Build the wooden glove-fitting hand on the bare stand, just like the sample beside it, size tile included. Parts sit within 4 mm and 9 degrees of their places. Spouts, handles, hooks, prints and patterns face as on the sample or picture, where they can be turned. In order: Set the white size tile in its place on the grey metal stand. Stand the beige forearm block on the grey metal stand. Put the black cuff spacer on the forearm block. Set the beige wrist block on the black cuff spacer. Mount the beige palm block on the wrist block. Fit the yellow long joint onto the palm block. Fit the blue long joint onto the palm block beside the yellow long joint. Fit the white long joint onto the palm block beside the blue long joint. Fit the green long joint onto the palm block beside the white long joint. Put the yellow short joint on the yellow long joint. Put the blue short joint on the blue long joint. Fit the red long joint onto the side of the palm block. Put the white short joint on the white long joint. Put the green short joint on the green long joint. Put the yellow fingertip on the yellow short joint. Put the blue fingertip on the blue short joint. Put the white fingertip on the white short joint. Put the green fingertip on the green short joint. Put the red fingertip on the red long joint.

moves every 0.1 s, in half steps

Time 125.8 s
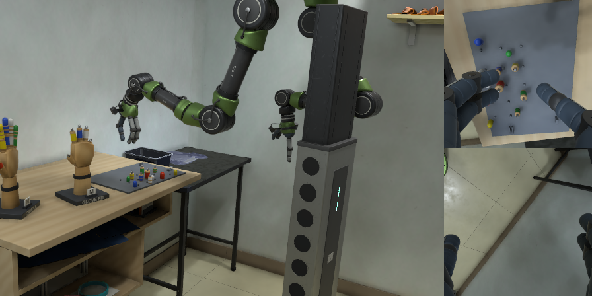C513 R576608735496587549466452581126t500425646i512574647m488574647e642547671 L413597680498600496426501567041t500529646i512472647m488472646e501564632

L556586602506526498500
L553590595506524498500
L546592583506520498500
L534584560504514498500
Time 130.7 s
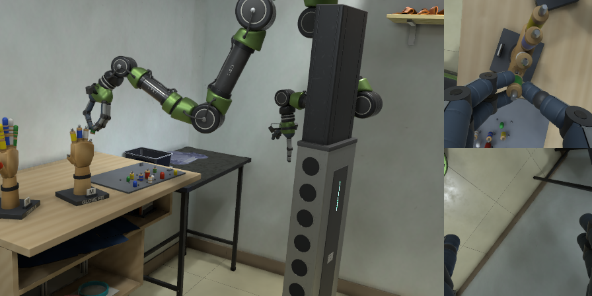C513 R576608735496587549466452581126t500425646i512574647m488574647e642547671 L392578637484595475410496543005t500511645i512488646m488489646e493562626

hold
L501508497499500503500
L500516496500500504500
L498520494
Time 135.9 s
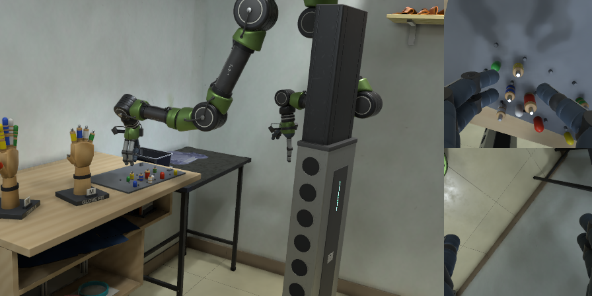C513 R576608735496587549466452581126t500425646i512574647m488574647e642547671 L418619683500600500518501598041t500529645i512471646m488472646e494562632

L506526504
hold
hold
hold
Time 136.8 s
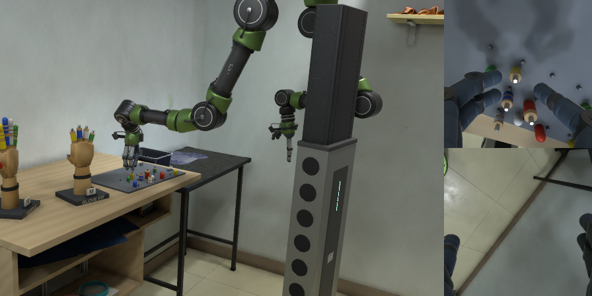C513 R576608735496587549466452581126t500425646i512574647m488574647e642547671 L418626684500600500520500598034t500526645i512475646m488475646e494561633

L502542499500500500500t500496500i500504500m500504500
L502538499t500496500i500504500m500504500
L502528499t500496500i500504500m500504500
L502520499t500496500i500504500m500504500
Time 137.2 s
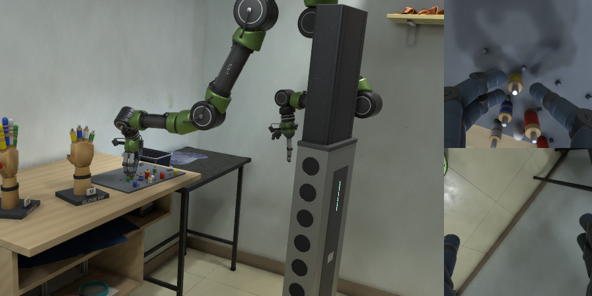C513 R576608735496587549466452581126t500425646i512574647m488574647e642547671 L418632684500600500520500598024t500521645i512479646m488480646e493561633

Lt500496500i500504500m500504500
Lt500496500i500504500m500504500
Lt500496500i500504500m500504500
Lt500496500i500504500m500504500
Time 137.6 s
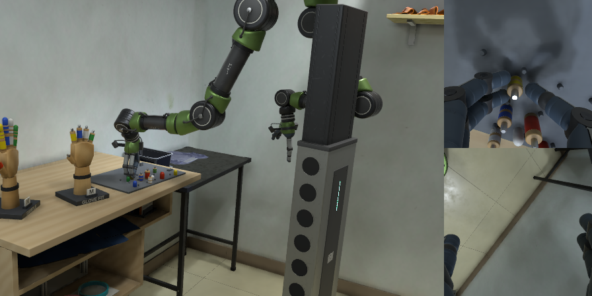C513 R576608735496587549466452581126t500425646i512574647m488574647e642547671 L418633684500600500520500598015t500516645i512484646m488484646e492561633

Lt500496500i500504500m500504500
L502496499t500496500i500504500m500504500
L502484499t500501500i500504500m500504500
L501466497t500498499i500501499m500502499
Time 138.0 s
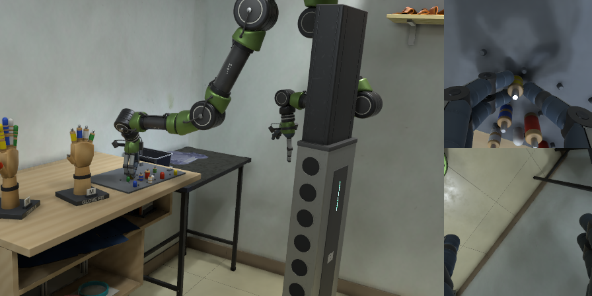C513 R576608735496587549466452581126t500425646i512574647m488574647e642547671 L418633684500600500520500598009t500514646i512487647m488487647e493561633

L500438494502498499500t500492497i500505498m500505498
L495412489501496497500t500486494i500507496m500508496
L489388479501490497500t500487494i500509496m500509496
L482374468500484496500i500510496m500510496
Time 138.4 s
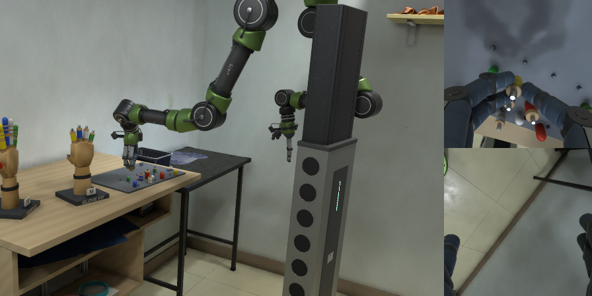C513 R576608735496587549466452581126t500425646i512574647m488574647e642547671 L418624683500600501519499598006t500511644i512488646m488488646e493561632

L474368454502480495500t500490496
L466370440501476493500
L458376431501476493500
L452380423501474493500
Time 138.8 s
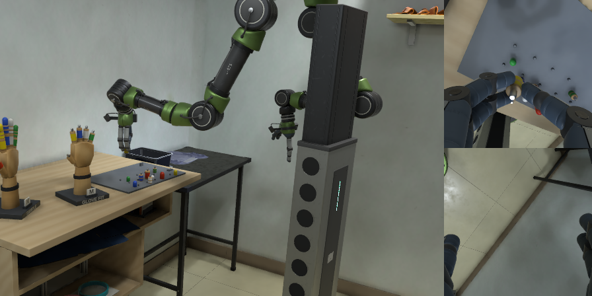C513 R576608735496587549466452581126t500425646i512574647m488574647e642547671 L413602675503600502507498600005t500511644i512489646m488489646e491560630

L449386415501474493500
L447392410501474493500
L445398406501474493500
L442402403503476492500
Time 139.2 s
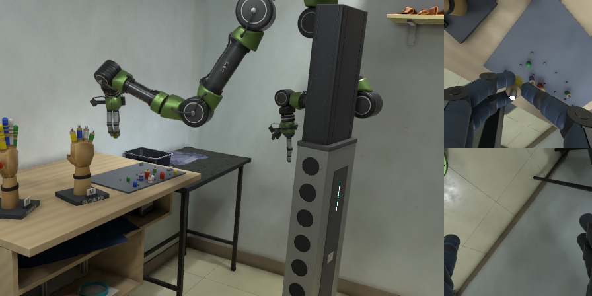C513 R576608735496587549466452581126t500425646i512574647m488574647e642547671 L404586662507600504493497600005t500511644i512489646m488489646e482557627

L441406401503476492500
L439408398501476493500
L439412396501474493500
L436414395501474493500
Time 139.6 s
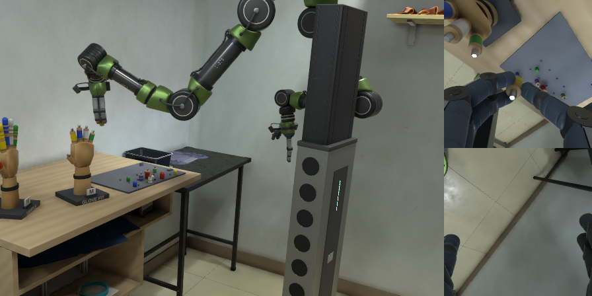C513 R576608735496587549466452581126t500425646i512574647m488574647e642547671 L394572647510599506480496598005t500511644i512489646m488489646e472551622

L434420391501474493500
L434426389502476495500
L435442388502476495500
L440462393500478496500
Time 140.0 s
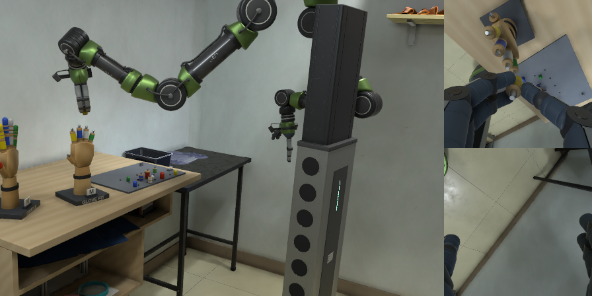C513 R576608735496587549466452581126t500425646i512574647m488574647e642547671 L385562633513599509468496595005t500511644i512489646m488489646e461542614

L452496412500482496500
L466528436501486497500
L483550464
L496554484
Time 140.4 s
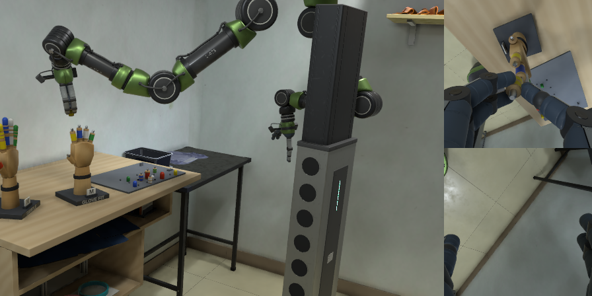C513 R576608735496587549466452581126t500425646i512574647m488574647e642547670 L377563619514598511459496591004t500510644i512489646m488489646e457537608

L503540497
hold
L505508502498500501500
hold
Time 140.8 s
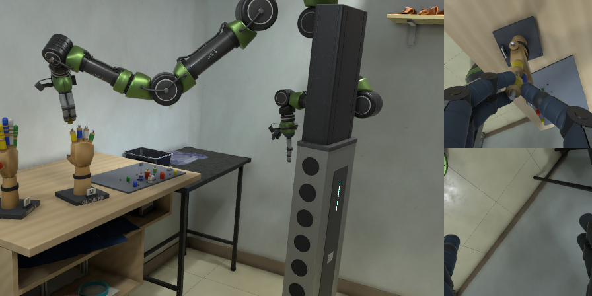C513 R576608735496587549466452581126t500425646i512574647m488574647e642547670 L377568619514598511458496591004t500510644i512489646m488489646e458538608

hold
hold
hold
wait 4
L504506505497500497500
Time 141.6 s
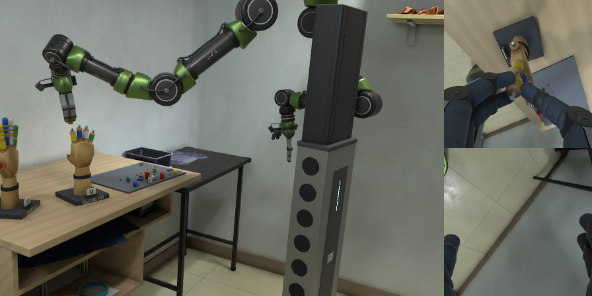C513 R576608735496587549466452581126t500425646i512574647m488574647e642547671 L377568619514598511458496591004t500510644i512489646m488490646e458538608

L505514507493502494500
L506520508
L505518507
L506516504497500499500
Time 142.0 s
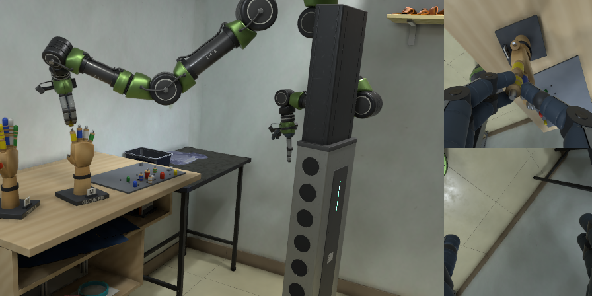C513 R576608735496587549466452581126t500425646i512574647m488574647e642547671 L377570619517598508459500591004t500510644i512489646m488490646e458538610

L505514502
L507512501t500492497i500507497m500507497
L505510502t500494498i500506498m500506498
L505506502
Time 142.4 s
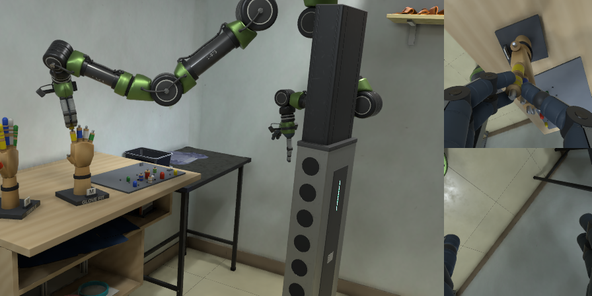C513 R576608735496587549466452581126t500425646i512574647m488574647e642547671 L378573620517598507459500591004t500511644i512489646m488490646e459539610

Lm500505498
hold
Lt500492497i500507497m500507497
Lt500491496i500508497
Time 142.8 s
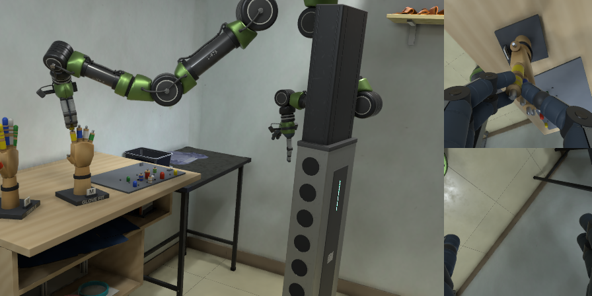C513 R576608735496587549466452581126t500425646i512574647m488574647e642547671 L378573620517598507459500591004t500511644i512489646m488490645e459539610

Lt500490496i500509497m500508497
hold
L504504500
L505508502i500509496
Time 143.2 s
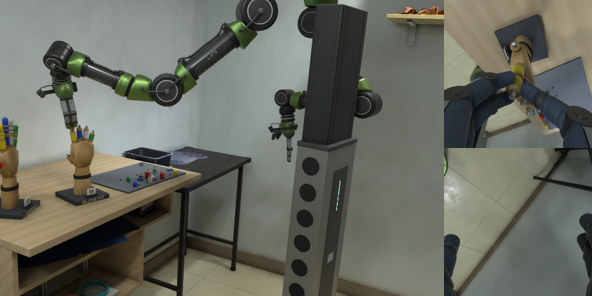C513 R576608735496587549466452581126t500425646i512574647m488574647e642547671 L378574620517598507459500591004t500510644i512489646m488490645e459539610

L505516502
L506522504
L505520502
L505514502
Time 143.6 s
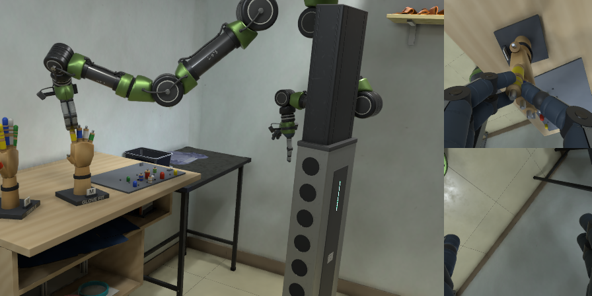C513 R576608735496587549466452581126t500425646i512574647m488574647e642547671 L378575620517598507458500591004t500510644i512489645m488490645e459539610

hold
L505514502500500500500
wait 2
L505510502t500493497i500507498m500506498
L504506500t500498499i500502499m500502499
L504504500t500501500i500499500m500499500
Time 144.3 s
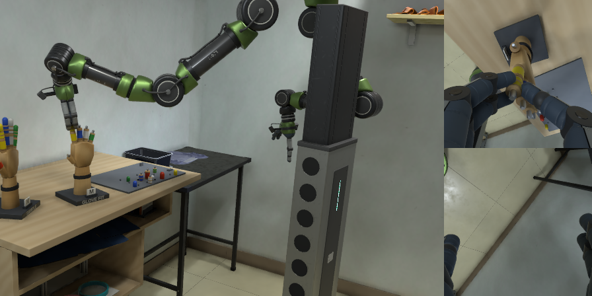C513 R576608735496587549466452581126t500425646i512574647m488574647e642547671 L378575620516598507459500591004t500511644i512489645m488490645e459540610

L503498501t500502500i500498500m500498500
L502484499t500503500i500497500m500496500
L502468499t500504500i500495500m500495501
L512452512t500513501i500485501m500485502
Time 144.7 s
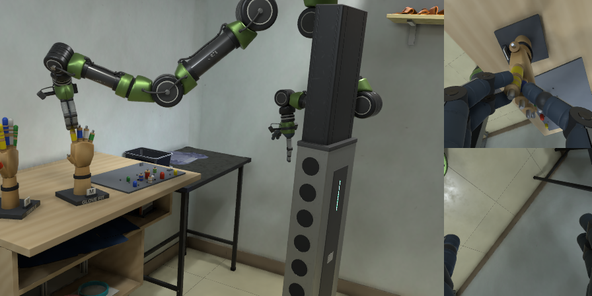C513 R576608735496587549466452581126t500425646i512574647m488574647e642547671 L378574620517598507459501591011t500514644i512485646m488487645e459540610

L528446530499502503500t500515501i500481500m500480501
L554462560500504504500t500512501i500482500m500480501
L575488585498506505500i500488500m500485500
L589516603498508505500
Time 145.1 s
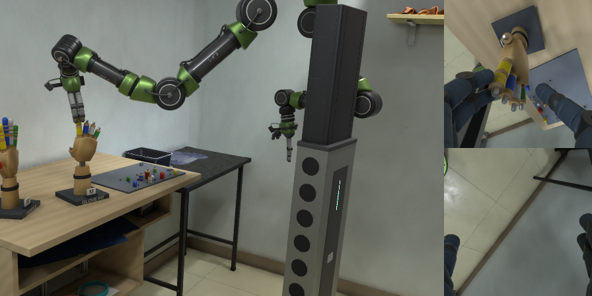C513 R576608735496587549466452581126t500425646i512574647m488574647e642547670 L383568627515599507460500592046t500529645i512465646m488466646e463543613

L597536611497510508500i500501500m500500501
L598552613499510507500t500501500i500507500m500506500
L597558611499510507500i500508500m500507500
L596562609499510507500m500506500
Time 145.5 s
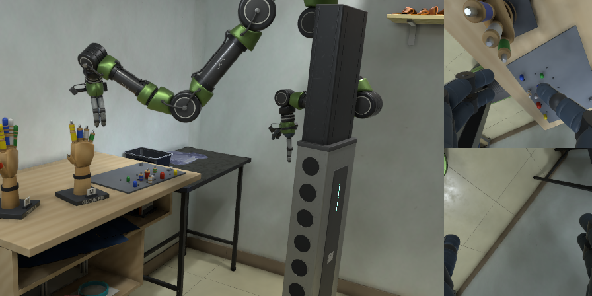C513 R576608735496587549466452581126t500425646i512574647m488574647e642547671 L397575644511599504465500593045t500530645i512467646m488468647e476554621

L595566607499510507500i500504500m500503500
L593570606497510508500
L589576603497510508500
L588582600498510510500
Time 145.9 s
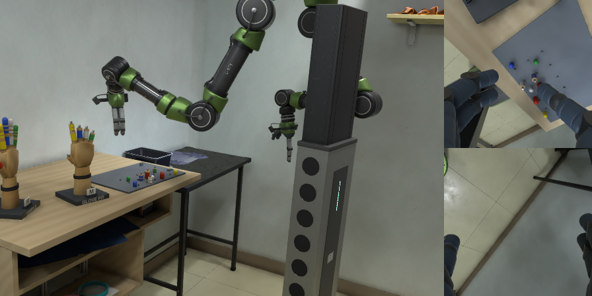C513 R576608735496587549466452581126t500425646i512574647m488574647e642547671 L411585660507600502470500595042t500530645i512471646m488471647e491561626

L584592595499510509500
L576602587499510509500
L568614578499510507500
L556622561499510507500
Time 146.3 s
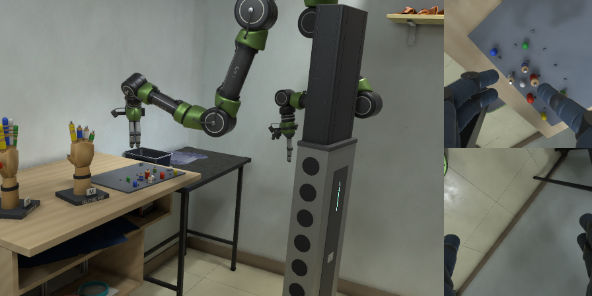C513 R576608735496587549466452581126t500425646i512574647m488574647e642547671 L423601674503600501475500597042t500530645i512471646m488471647e504565627

L543626545499508507500
L529612527
L517590515
L507556506
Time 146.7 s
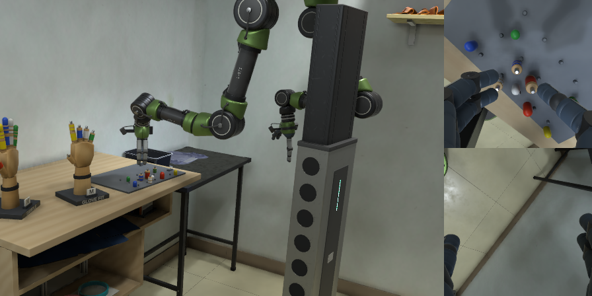C513 R576608735496587549466452581126t500425646i512574647m488574647e642547671 L428617680501600500478500598042t500530645i512471646m488471647e510566626

hold
L502510499
hold
hold
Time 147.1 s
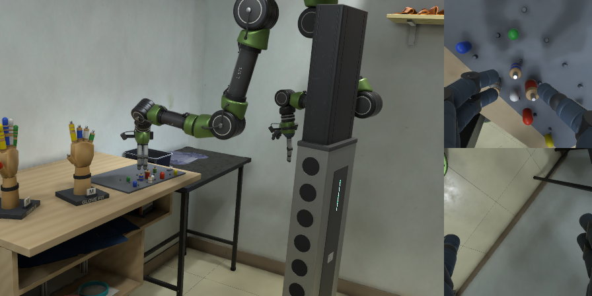C513 R576608735496587549466452581126t500425646i512574647m488574647e642547671 L428622680500600500478500598042t500530645i512471646m488471647e510567626

hold
hold
hold
L499500498
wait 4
L502510499t500495500i500505500m500505500
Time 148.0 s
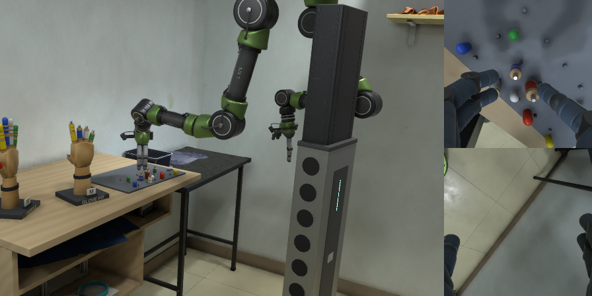C513 R576608735496587549466452581126t500425646i512574647m488574647e642547671 L428622680500600500478500598042t500530645i512471646m488471647e510567626

L502522499
L502536499t500495500i500505500m500505500
L502542499t500495500i500505500m500505500
L501544497t500495500i500505500m500505500
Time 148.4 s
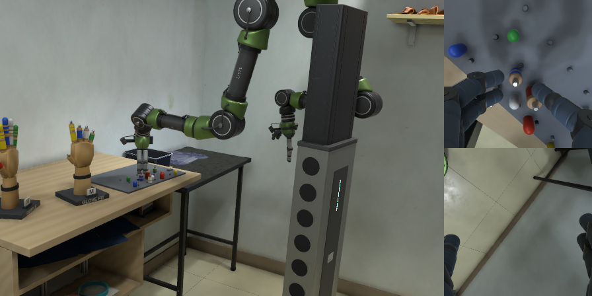C513 R576608735496587549466452581126t500425646i512574647m488574647e642547671 L428627680500600500478500598030t500524645i512477646m488477647e510567626

L501538497t500495500i500505500m500505500
L501528497t500495500i500505500m500505500
L502520499t500495500i500505500m500505500
Lt500495500i500505500m500505500
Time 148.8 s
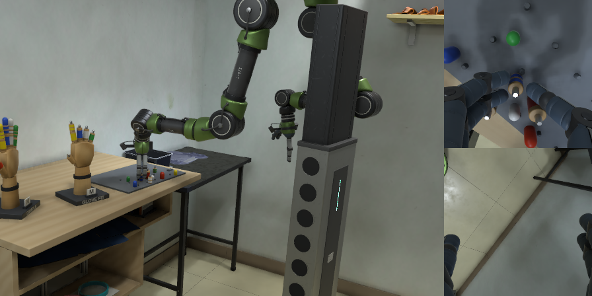C513 R576608735496587549466452581126t500425646i512574647m488574647e642547671 L428632680500600500478500598017t500517645i512483646m488483647e509566626

Lt500495500i500505500m500505500
Lt500495500i500505500m500505500
Lt500495500i500505500m500505500
Lt500501500i500499500m500505500
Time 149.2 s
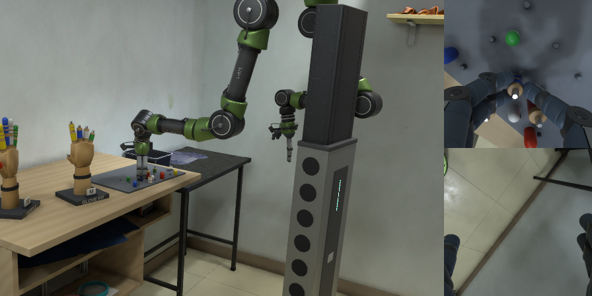C513 R576608735496587549466452581126t500425646i512574647m488574647e642547671 L428632680500600500478500598009t500513646i512487647m488488647e509566626

L500496500t500497499i500503499m500503499
L502484499t500491496i500507497m500506497
L499466498t500489495i500508497m500506497
L493438490500498500500
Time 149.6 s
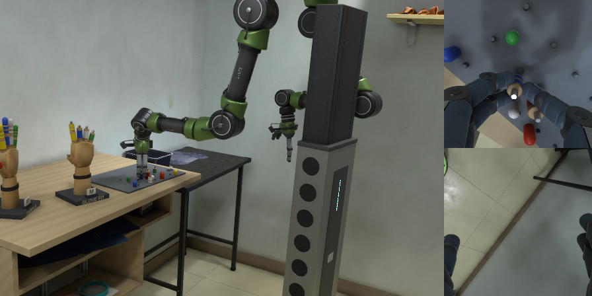C513 R576608735496587549466452581126t500425646i512574647m488574647e642547671 L428630680500600500478500598007t500512645i512488646m488488647e510566626

L484414478500492500500i500508497m500507497
L470394460500484500500t500491497m500508497
L458382446499476498500
L445380432499468498500
